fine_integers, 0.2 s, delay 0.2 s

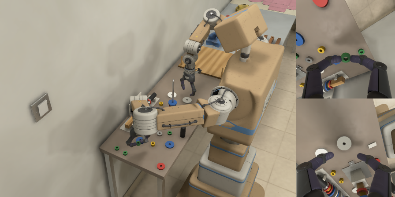R 347 -174 77, 1 3 -100, -86 50 0, 58, tips 0 -38 138, 0 37 138. L 391 320 71, 12 -7 -99, 52 85 0, 18, tips 0 18 129, 0 -16 130. Base. Camera -219 1225 1275, 40 -66 -64, -87 -50 -2
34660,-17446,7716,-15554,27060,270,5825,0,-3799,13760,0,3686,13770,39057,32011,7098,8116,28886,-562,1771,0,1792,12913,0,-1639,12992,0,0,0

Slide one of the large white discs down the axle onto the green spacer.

34783,-18403,4486,-15764,27128,55,5845,0,-3796,13767,0,3708,13776,38461,22909,15142,9646,28550,-715,327,0,1343,12678,0,-749,12604,13,-7,2
